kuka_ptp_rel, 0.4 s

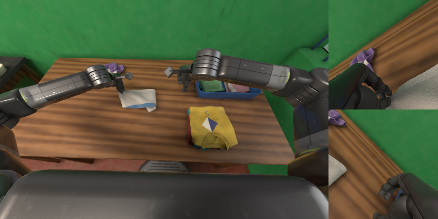R joints 81 37 -81 121 47 -85 73, 450 -75 154, 0 1 -100, 99 17 0, 34, tips 15 22 124, 24 71 125, 6 72 125, -10 40 66, -21 39 59. L joints 68 56 -80 113 38 -72 73, 493 249 66, 0 0 -100, -98 -17 0, 0, tips 14 -35 124, 24 -48 125, 6 -47 125, -10 -43 56, -22 -42 51. Torso joints 292. Base. Camera 81 2 566, 50 1 -87, 2 -100 0

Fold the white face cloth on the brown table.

R: PTP_REL {A1 -0.07, A2 -0.01, A3 -0.05, A4 -0.09, A5 -0.06, A6 0.09, A7 -0.03}
R: GRIP(34.5)
L: PTP_REL {A1 -0.60, A2 6.96, A3 -0.88, A4 -1.44, A5 3.37, A6 10.34, A7 -9.19}
